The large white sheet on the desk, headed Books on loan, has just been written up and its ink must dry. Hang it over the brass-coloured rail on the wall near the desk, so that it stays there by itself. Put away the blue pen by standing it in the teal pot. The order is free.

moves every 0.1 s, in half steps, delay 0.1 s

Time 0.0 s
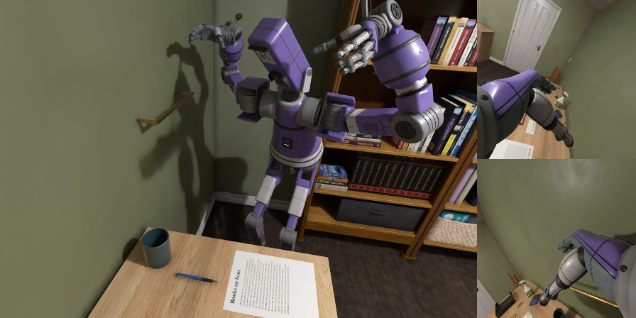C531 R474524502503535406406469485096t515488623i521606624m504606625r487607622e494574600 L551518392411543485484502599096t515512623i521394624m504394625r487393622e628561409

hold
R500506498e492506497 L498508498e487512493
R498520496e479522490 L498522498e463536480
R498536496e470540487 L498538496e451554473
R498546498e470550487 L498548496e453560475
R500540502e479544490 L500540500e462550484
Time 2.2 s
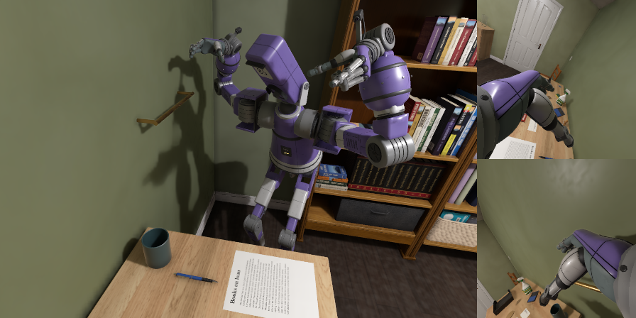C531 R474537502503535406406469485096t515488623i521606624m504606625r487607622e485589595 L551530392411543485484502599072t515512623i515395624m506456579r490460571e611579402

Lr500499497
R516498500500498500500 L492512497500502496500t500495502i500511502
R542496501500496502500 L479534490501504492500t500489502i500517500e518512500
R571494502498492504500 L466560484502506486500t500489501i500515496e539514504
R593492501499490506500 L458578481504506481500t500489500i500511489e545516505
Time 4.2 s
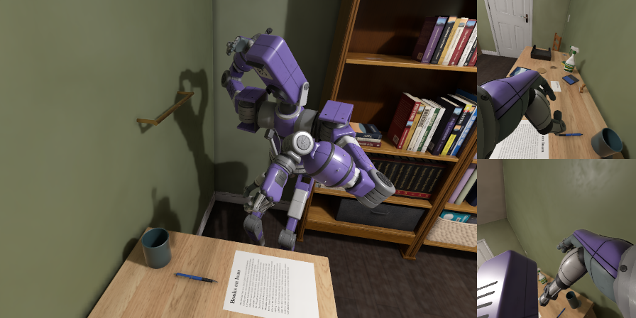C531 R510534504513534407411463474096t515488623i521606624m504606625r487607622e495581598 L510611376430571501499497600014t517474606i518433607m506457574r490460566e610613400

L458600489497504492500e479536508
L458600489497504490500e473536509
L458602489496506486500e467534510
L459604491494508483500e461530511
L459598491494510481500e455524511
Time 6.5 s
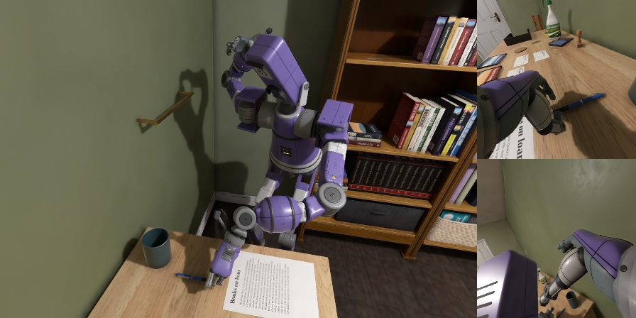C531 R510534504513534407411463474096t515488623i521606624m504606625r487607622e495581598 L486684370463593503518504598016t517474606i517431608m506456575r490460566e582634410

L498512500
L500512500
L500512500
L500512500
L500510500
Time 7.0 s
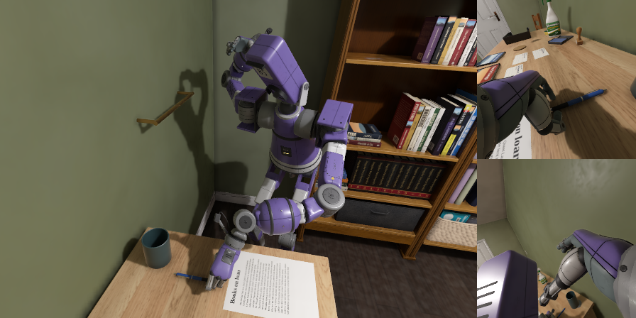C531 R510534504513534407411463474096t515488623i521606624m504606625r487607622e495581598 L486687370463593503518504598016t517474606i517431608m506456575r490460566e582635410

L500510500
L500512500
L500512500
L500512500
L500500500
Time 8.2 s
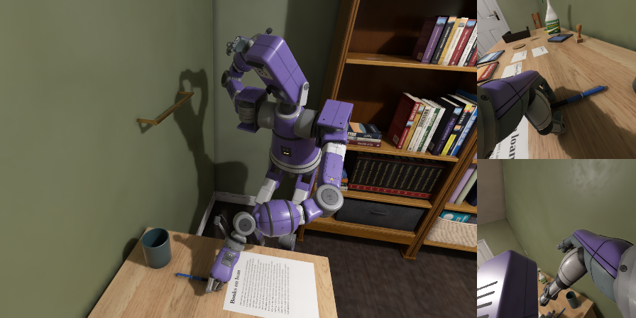C531 R510534504513534407411463474096t515488623i521606624m504606625r487607622e495581598 L486689370463593504518503598016t517475606i517431608m506456575r490460566e581636411

Li500505500
L500500500i501505500
Li501505500
Lt500498500i501506500
Lt499497500i500505500
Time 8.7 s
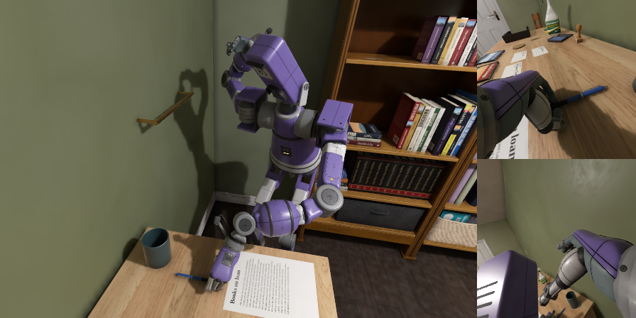C531 R510534504513534407411463474096t515488623i521606624m504606625r487607622e495581598 L486689370463593503518504598006t518470606i519440608m506456575r490460566e582636411

Lt499496500i500505500
Lt500496500i501506500
Lt500496500i501505499
Lt500500499i500502498
Lt500498498i500503497m500500498r500500498
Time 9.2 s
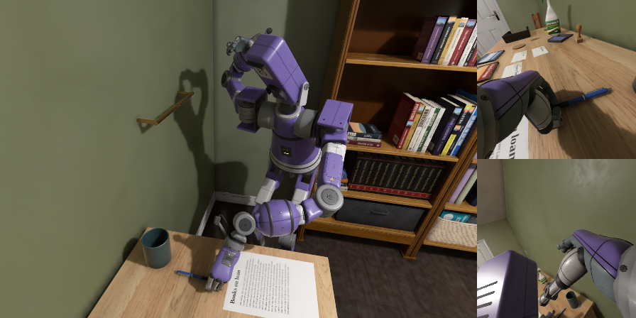C531 R510534504513534407411463474096t515488623i521606624m504606625r487607622e495581598 L486689370463593503518504598000t517466607i519446609m506456575r490460566e582636411

Lt501495496i501505496m500500497r500500497
Lm500500497r500500497
Lt501494497i501506497m500500497r500500497
Lt501495498m500500497r500500497
Lt500497499i500504498m500500497r500500497
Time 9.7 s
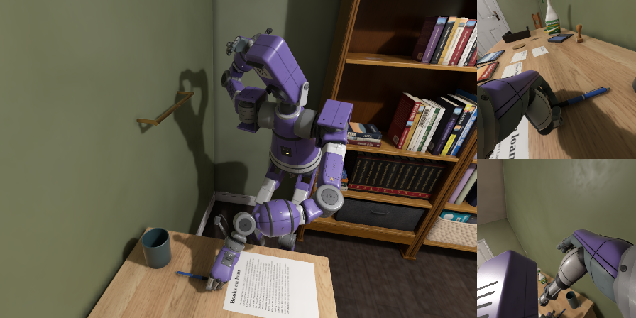C531 R510534504513534407411463474096t515488623i521606624m504606625r487607622e495581598 L486689370463593503518504598000t518465606i519446608m506456570r490460562e582636411

Lt500498499i501503499m500500497r500500497
Lm500500497r500499498
L498492500
L494472497496504498500r500499500
L487448493490510497500
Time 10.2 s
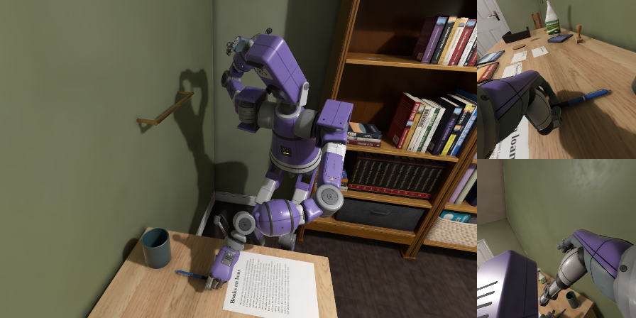C531 R510534503513534407411463474096t515488623i521606624m504606625r487607622e495581598 L486688370463593503518504598000t518465606i519446608m506456566r490459559e581636411

L481426492483518496500
L473412491481522494500i500504498e488452481
L465406490477526491500t500497499e480444482
L461408492475526491500r500499500e474446487
L457414495477528491500
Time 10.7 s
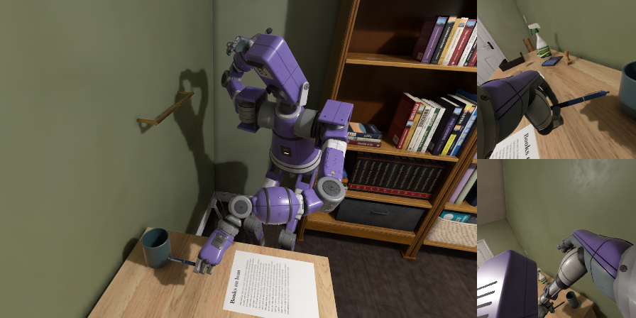C531 R510534503513534407411463474096t515488623i521606624m504606625r487607622e495581598 L479667367468595493537519591000t517465606i519446608m506456566r490459559e579626407

L455420497477526491500m500499499r500499499
L454426499475526489500i501504497
L452432503475526489500t501496498i501505497
L450438506477526489500m500500499r500500499
L449444510477526489500
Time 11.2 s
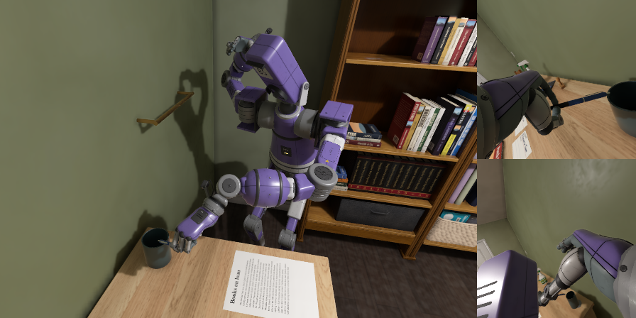C531 R510534504513534407411463474096t515488623i521606624m504606625r487607622e495581598 L468648366474595480558532575000t517465606i519446608m506455565r490457558e570614407

L447452512477526489500t501495498m500500498r500500498
L449460514476526487500i501506497e456462521
L451466516476526487500i501506496e458466523
L453472515476524487500t500494497e457474527
L458480517476524487500r499499500e461480527
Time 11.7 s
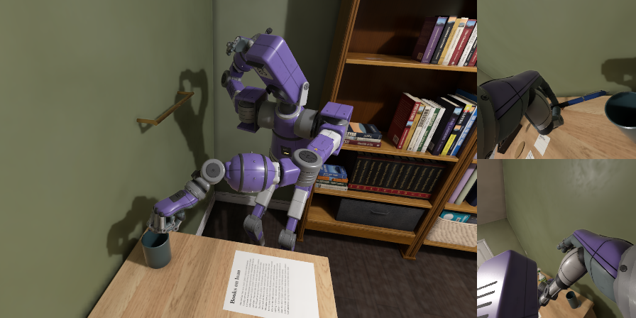C531 R510534504513534407411463474096t515488623i521606624m504606625r487607622e495581598 L453635369480591464580537548000t518466606i519446608m506455563r490457556e558604412

L460482517476526487500
L464486516476528487500t501495498i501506497
L466490518476526487500t501494497i501506496
L470494518476526487500
L474496515478526486500t500495498i501506497
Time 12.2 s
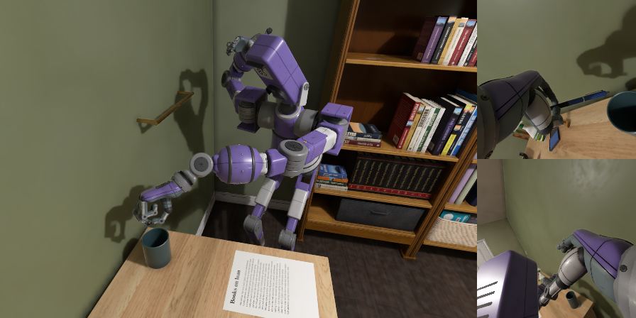C531 R510534504513534407411463474096t515488623i521606624m504606625r487607622e495581598 L443631373481584449593533519000t518465606i519446608m506455563r489457556e548600420

L480496514478526486500t500497499i501504498
L481498514476526487500t500496498m500500501
L483498514476526487500t501498499i501503498r501501501
L485500512476526487500m500500502r501501502
L489500511478526486500m500500502r500501503
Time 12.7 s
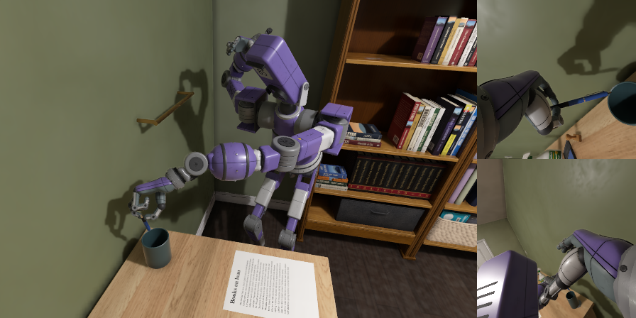C531 R510534504513534407411463474096t515488623i521606624m504606625r487607622e495581598 L438630376478576438597522493000t517466606i519446608m506455564r489457556e543599425

L493500509478526486500m500500502
L495500509478526486500
L495500509480522486500
L497500506485518490500
L498500504489512493500
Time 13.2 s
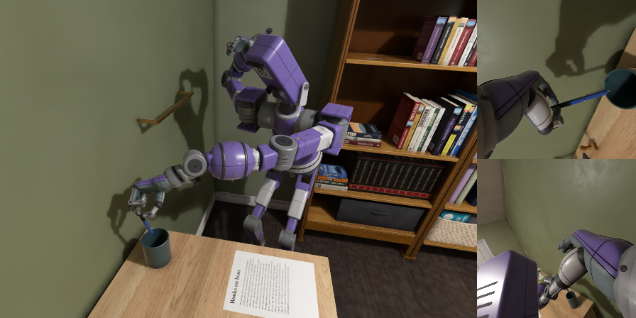C531 R510534503513534407411463474096t515488623i521606624m504606625r487607622e495581598 L436629378472566430594506467000t518466606i519446608m506455566r490458559e541599427

Lt500497498i500504497r500500499
L500500500498502500500
Lm500500499
L500500500500500500500i501504498
L498508502
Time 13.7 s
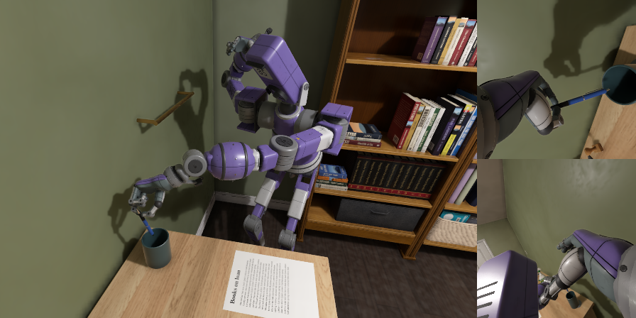C531 R510534504513534407411463474096t515488623i521606624m504606625r487607622e495581598 L435629379469563429592501461000t518465606i519446608m506455566r490458558e541599427

L497526506
L495552511500500498500
L497574510
L501580508
L503576508
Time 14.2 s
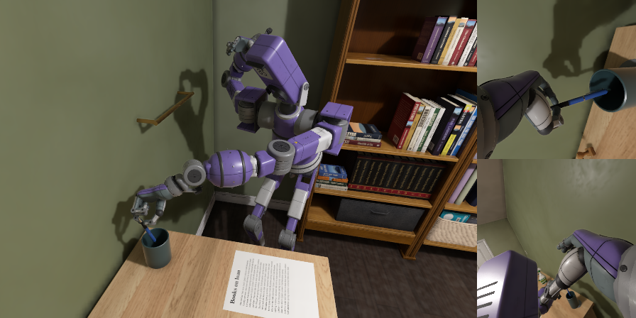C531 R510534504513534407411463474096t515488623i521606624m504606625r487607622e495581598 L435639381470563429592501462000t518465606i519446608m507455565r490458558e540604428

L503560506
L503546506
L500534504
L500524504
L500516502t500498499i500503498
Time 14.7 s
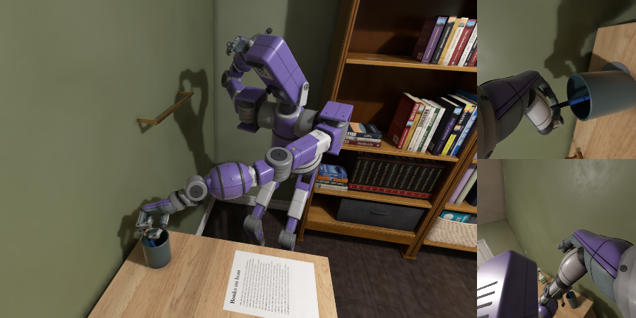C531 R510534503513534407411463474096t515488623i521606624m504606625r487607622e495581598 L435656382470563429592501461000t518465606i519446608m507455565r490458558e540612430

Lt500499500i500501500
L500502500t500501500i500499500
Lt500502500i500498500
Lt500503500i500498499
Lt500503500i500497500
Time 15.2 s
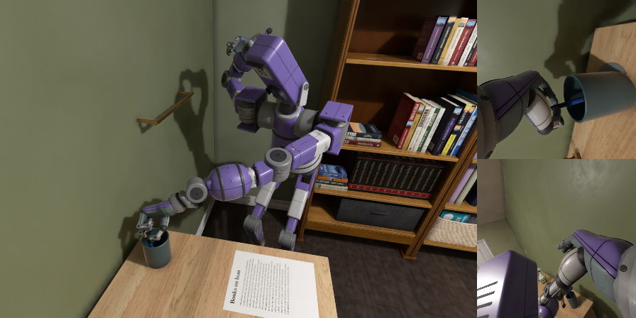C531 R510534504513534407411463474096t515488623i521606624m504606625r487607622e495581598 L435657382470563429592501462002t518467606i519444608m507455565r490458558e540613431

Lt500507501i499491500m500501503r500501502
Lt499510500i498486500m500501505r500501505
Lt499507500m500500506r500501505
Lt499502499m500500505r500501505
Lt500499500i500499500m500500504
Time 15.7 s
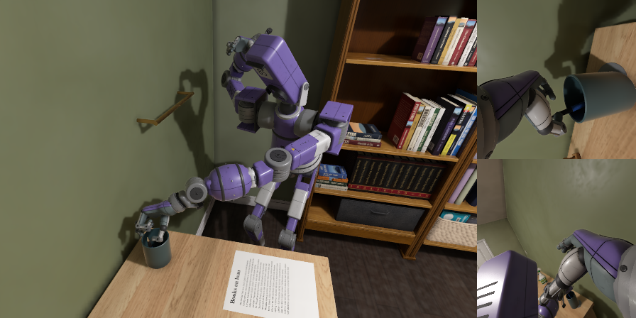C531 R510534504513534407411463474096t515488623i521606624m504606625r487607622e495581598 L435657382470563429592501462019t517477607i517430608m506456571r490459563e540613431

hold
Lr500500501
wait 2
L500496500
L500490500t499503500i499497500
L502476500t499505500i499495500e506480485
L502462500t500502500i500498500
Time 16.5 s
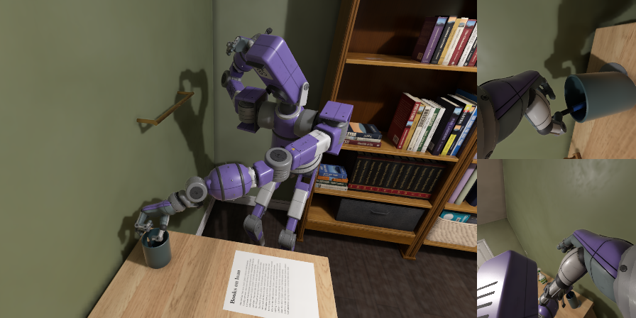C531 R510534504513534407411463474096t515488623i521606624m504606625r487607622e495581598 L435656382470563429592501461019t517477607i517429608m506456574r490460566e540613430

L500448500t499506500i499494499
L500442500t500502500i500498499
L500450500t499507504i499493504
L500464500t499510511i499489513
L500480500t499513515i499488516
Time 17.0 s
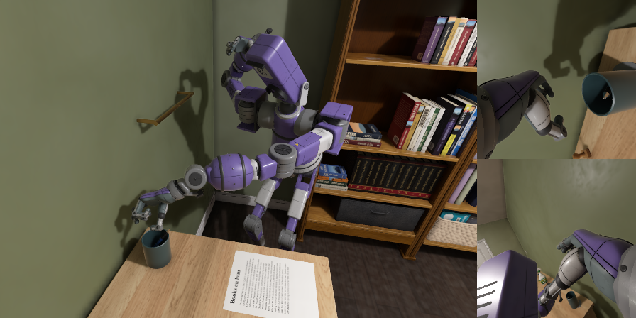C531 R510534504513534407411463474096t515488623i521606624m504606625r487607622e495581598 L435644382470563428592501462028t516483607i516423608m506456574r490460566e542605426

L500494500t501514512i500490511
hold
Lt502505502i500495501
Lt501502501
hold
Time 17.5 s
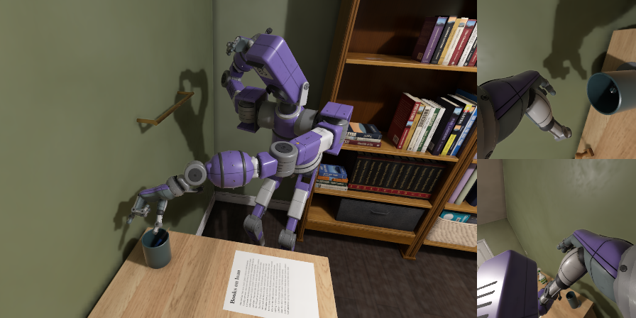C531 R510534504513534407411463474096t515488623i521606624m504606625r487607622e495581598 L435641382470563429592501462054t516501624i515407625m506456574r490460566e542604426

Lt498503500i500497500m500500502
Lt498511498i502487496m499495515r500500507
Lt498522493i504476490m497470537r499488532
Lt500528486i505476487m497440537r497448548
Lt502523484i504480486m499428518r498420532
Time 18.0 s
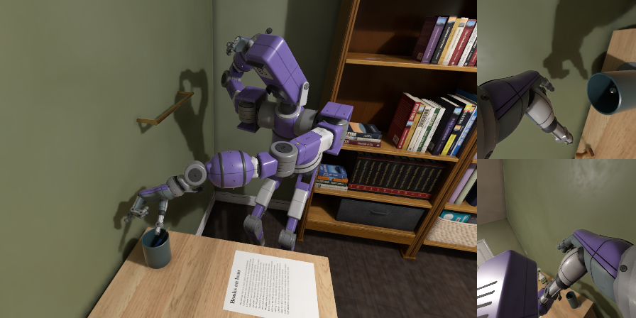C531 R510534504513534407411463474096t515488623i521606624m504606625r487607622e495581598 L435641382470563429592501462078t515513622i517391621m505450593r489459578e542604426

Lt499512490i503488491m500442497r499424504
Lt499505494i501494495m501472492
Lm500488495r500485492
Lt500500499i500501501m500498500r500498499
L502500498502494502500t500494505i500506506m500506506r500507506
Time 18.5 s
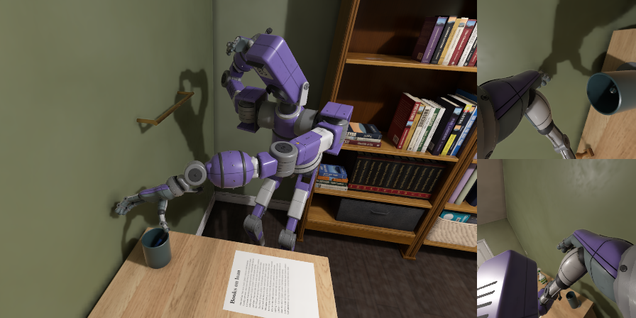C531 R510534504513534407411463474096t515488623i521606624m504606625r487607622e495581598 L435641382470563429592501462096t515536607i521371607m504372609r487371606e542604426

L506500495506486503500t500488510i500512510m500512510r500512510
L509502495511478505500t500489509i500513510m500512510r500512509
L513502494515470504500t500491506i500507505m500506504r500506504
L517504492517466506500t500494503i500506504m500505503r500505503
L521504492517466508500t500496502
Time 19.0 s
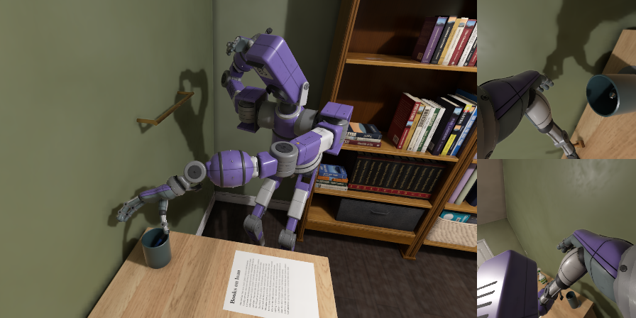C531 R510534504513534407411463474096t515488623i521606624m504606625r487607622e495581598 L437641382477567429596505473096t515525616i521383618m504382619r487383615e543604425

L527506489517466508500t500500501i500504502m500503501
L531506488517466506500t500492503i500510504m500507502
L535508488517466506500t500502499i500500499m500500501e514496484
L539510488515466506500t500495501i500501500m500501500
L547510487515466508500t500502499i500495498m500497499
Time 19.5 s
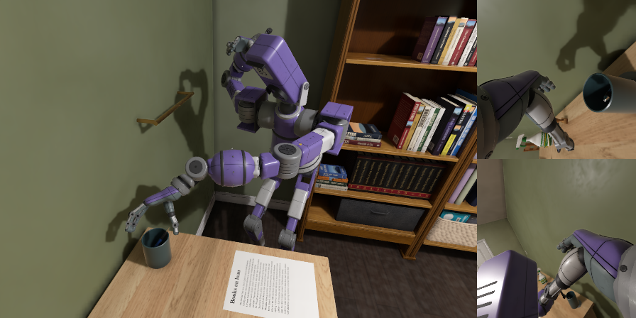C531 R510534504513534407411463474096t515488623i521606624m504606625r487607622e495581598 L446643379495577437599514510096t515517620i521392622m504389622r487386618e545604422

L553512486517466508500
L561514485517466508500t500503499
L565516485517466508500
L573518484517466508500e548510466
L579520485517466508500e554510466
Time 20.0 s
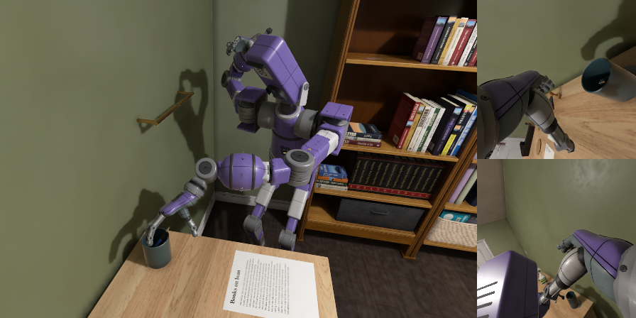C531 R510534504513534407411463474096t515488623i521606624m504606625r487607622e495581598 L461647376507586449589518542096t515519619i521387620m504386621r487386618e555606414

L585522484515466508500e560512465
L593526483515466510500e568518464
L599528483517466510500e575522467
L599528485517468510500e575522473
L603530486517468510500e580520477
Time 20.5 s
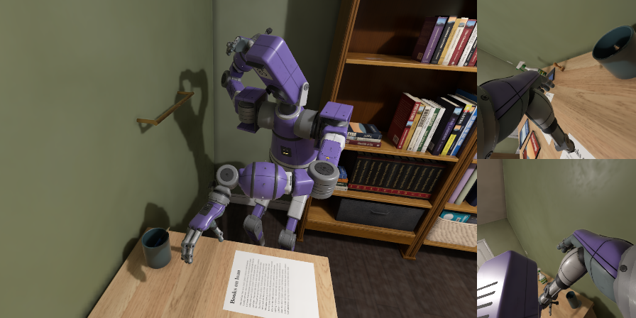C531 R510534503513534407411463474096t515488623i521606624m504606625r487607622e495581598 L485653372511593466569517570096t515520619i521387620m504386621r487386618e573611405

L603532486517468510500
L603532488517468510500
L606534490517466510500
L600534493517468510500
L598534493519468512500e583512503
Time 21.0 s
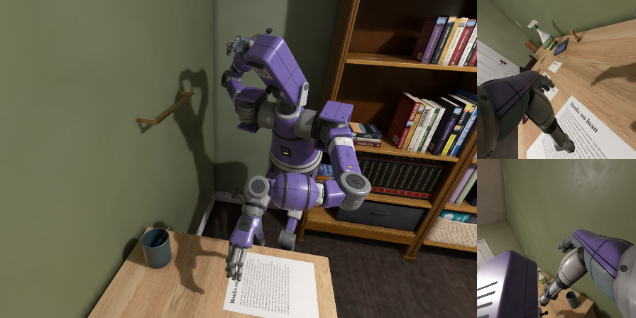C531 R510534503513534407411463474096t515488623i521606624m504606625r487607622e495581598 L513662370508598484542511590096t515520619i521387620m504386621r487386618e596617401

L592542494517470512500
L580554495515474510500
L554560498511482507500
L526554499506490503500
L508538499
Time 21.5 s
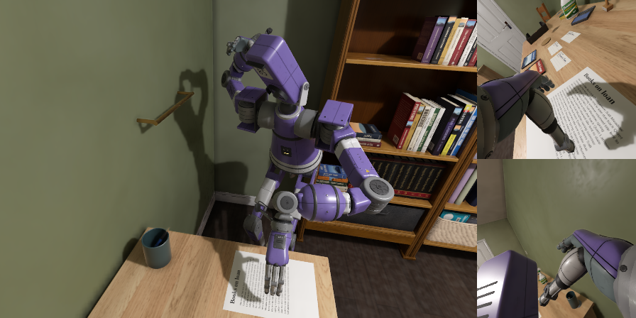C531 R511534504513534407411463474096t515488623i521606624m504606625r487607622e495581598 L535675369500600499518501598096t515520619i521387620m504386621r487386618e615623404

hold
hold
L500500500
hold
hold
L500504500
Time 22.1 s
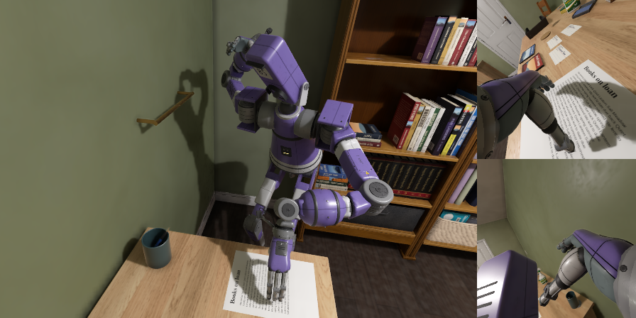C531 R510534504513534407411463474096t515488623i521606624m504606625r487607622e495581598 L536680369500600500517500599096t515520619i521387620m504386621r487386618e615625405

L500510500
L498512500
L498512500
L500512500
L500512500
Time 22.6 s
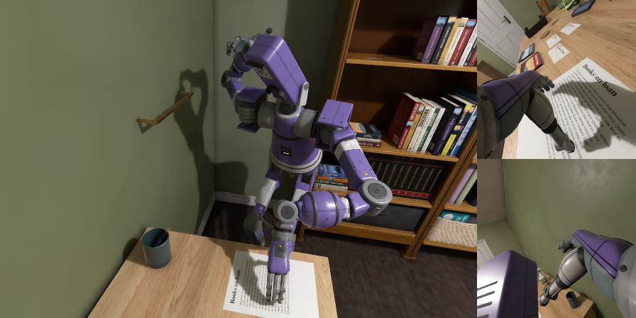C531 R510534504513534407411463474096t515488623i521606624m504606625r487607622e495581598 L536682369500600500517500599096t515520619i521387620m504386621r487386618e615626405

L500510500
L500510500
L500510500e498498498
L500510500
L500508498
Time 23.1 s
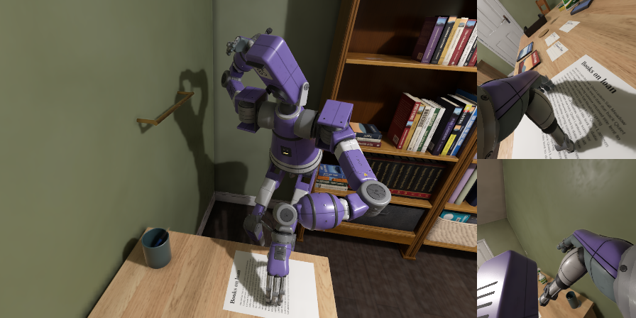C531 R510534504513534407411463474096t515488623i521606624m504606625r487607622e495581598 L536685369500600500517500599096t515520619i521387620m504386621r487386618e615627405

L500508500
L500508500
L500508500
L500500500500500500500
hold
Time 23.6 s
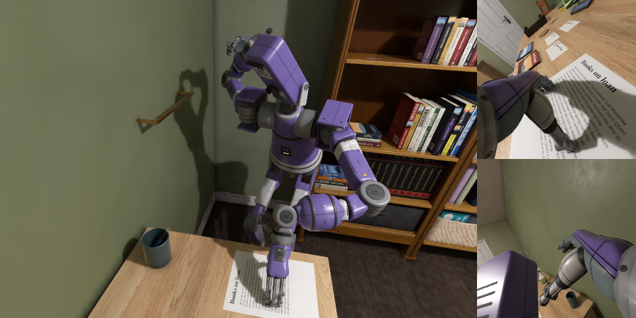C531 R510534504513534407411463474096t515488623i521606624m504606625r487607622e495581598 L536686369500600499517501599096t515520619i521387620m504386621r487386618e614627405

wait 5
L500502500
L500504500
hold
L500506502t500498501i500502501m500502501r500501501
Lt500493504i500507504m500507504r500507504
Lt500488505i500511505m500512504r500512504
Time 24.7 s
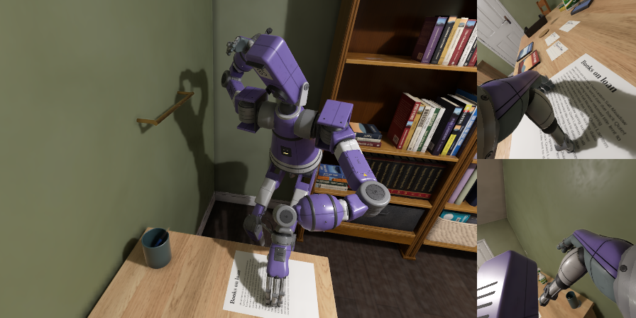C531 R510534504513534407411463474096t515488623i521606624m504606625r487607622e495581598 L536686369500600499517501599096t515519619i521388620m504386621r487386618e615627405

Lt500487504i500512504m500513504r500512503
Lt500486503i500511502m500513503r500510501
L502508502t500490502i500509501m500511502r500512500
L502508502t501495501i500511500r500511500
Lt501497501i500512500m500511501r500511500
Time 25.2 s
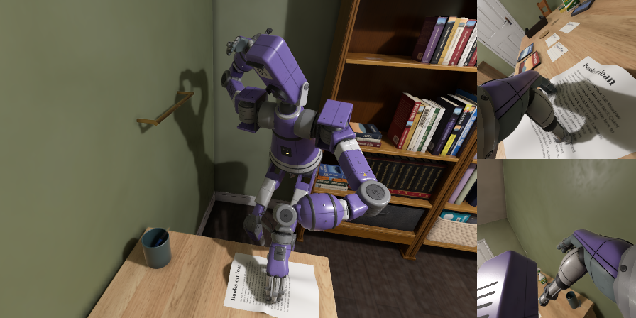C531 R510534504513534407411463474096t515488623i521606624m504606625r487607622e495581598 L535686369499600499517501599093t514507624i521402625m504395624r487404622e615627405

L502508502t501497501i500512500m500514501r500512500
L502506502t500494501i500513501m500513501r500512500
Lt500489500i500512500m500513500r500512500
Lt500488500i500511500m500512500r500505500
L502506502t500489500i500510500m500512500r500505500
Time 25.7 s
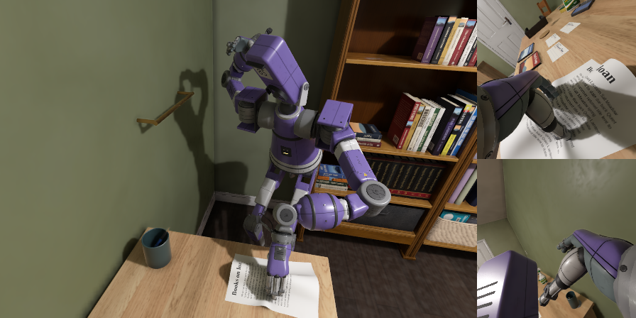C531 R510534504513534407411463474096t515488623i521606624m504606625r487607622e495581598 L536685369499600499517501599072t515501625i521419626m504411625r487423622e615627405

Lt500488500i500505500m500512500
Lt500488500i500505500m500511500
Lt500488500m500505500
L500506502502500498500t500498500m500501500r500502500
Lt501487498i500510498m500504499r500506500
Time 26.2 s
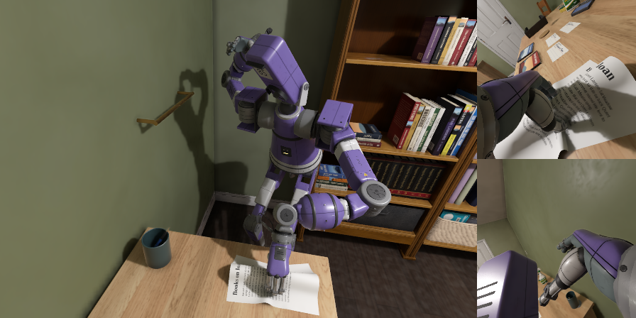C531 R510534504513534407411463474096t515488623i521606624m504606625r487607622e495581598 L536685369499600499517501599043t515485624i521427626m504427625r487428622e615627405

Lt502477495i500516496m501508498r500507500
Lt502472493i500519495m501510498
Lt502482495m500508499r500505500
Lt500497500i500505500r500506500
L500500500t499506503i500500502m500502501r500507500
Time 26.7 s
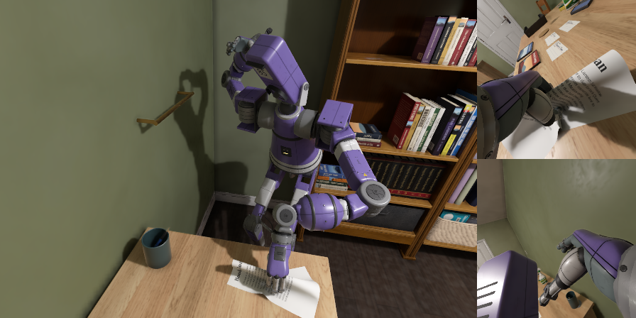C531 R510534504513534407411463474096t515488623i521606624m504606625r487607622e495581598 L536686369500600500517500599005t516460619i521444622m505436623r487435622e614627405

Lt499508503r500506500
Lm500502501r500505500
Lt500505502i500499501m500502501r500504499
L500500500t500502501
L500500500i500500501r500502500
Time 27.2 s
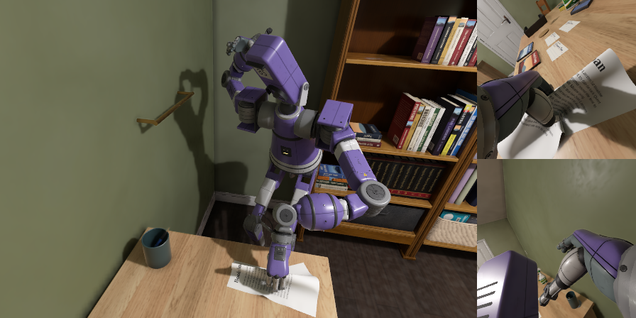C531 R510534504513534407411463474096t515488623i521606624m504606625r487607622e495581598 L536685369500600500517500599009t516467622i521445623m504440624r487444622e614627405

L500496500t500501501r500502500
L500490500r500502500
L500488500m500501500r500502500
Lt500501500r500502500
Lm500501500
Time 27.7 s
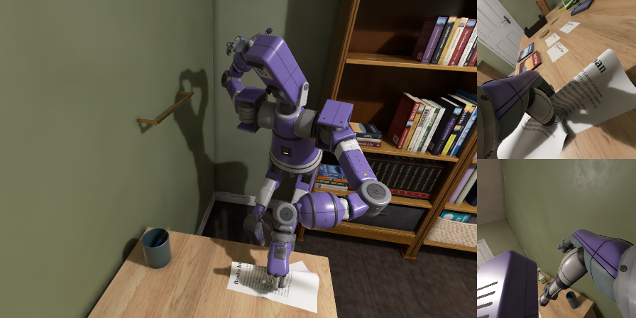C531 R510534504513534407411463474096t515488623i521606624m504606625r487607622e495581598 L536684369500600500517500599011t515469624i521445625m504441625r487447622e615626405

hold
hold
R500498500 L500496498
R500488502e494488499 L500486498e501512510
R502474502e490472499 L500472498i500500501e500516520
R502462502e490460499 L500462500e499506522
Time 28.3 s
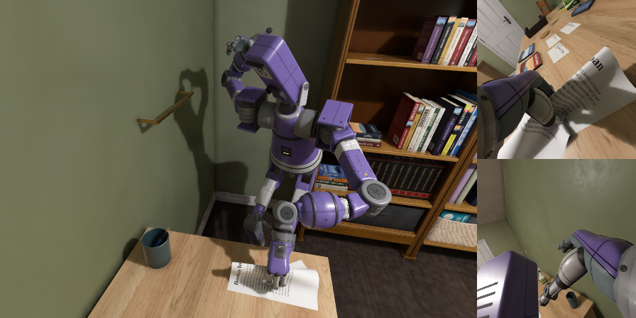C531 R510533504513534407411463474096t515488623i521606624m504606625r487607622e495580598 L536682369500600500517500599012t515470624i521445625m504442625r487448622e615627406

R500454502e494452501 L500450500498500500500e496496521
R500450502498500500500e498452500 L500448500r500501500e496490519
R500454502e498454502 L500452498e496484517
R500460500e498458502 L500460500e496480515
R500464500e498460504 L498462500e496478515
